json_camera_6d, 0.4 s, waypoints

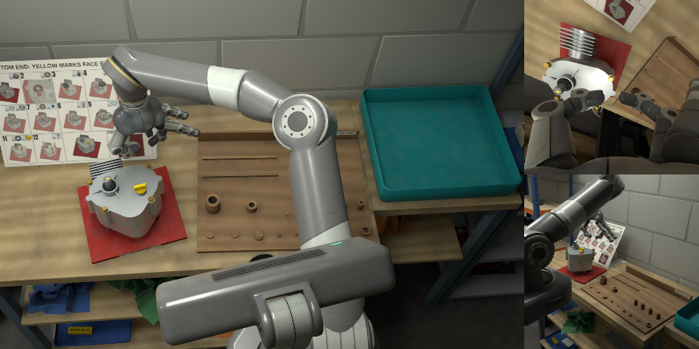R -285 -66 1464, -4 54 84, 85 -43 31, 22, tips 0 -23 157, 30 125 157, 0 22 160, -30 124 157. Base. Camera 1441, 4 -54 -84
{"arm": {"position": [-0.285, -0.066, 1.464], "rotation": [-0.529, -0.728, 0.436, 0.848, -0.428, 0.314], "gripper": 0.022, "thumb": [0.000, -0.023, 0.157], "index": [0.030, 0.125, 0.157], "middle": [0.000, 0.022, 0.160], "ring": [-0.030, 0.124, 0.157]}, "base": [0.000, 0.000, 0.000]}

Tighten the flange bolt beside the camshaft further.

{"arm": {"position": [-0.282, -0.068, 1.454], "rotation": [-0.529, -0.727, 0.439, 0.848, -0.427, 0.314], "gripper": 0.026, "thumb": [0.000, -0.026, 0.158], "index": [0.030, 0.124, 0.157], "middle": [0.000, 0.025, 0.160], "ring": [-0.030, 0.124, 0.158]}, "base": [0.000, 0.000, 0.000]}
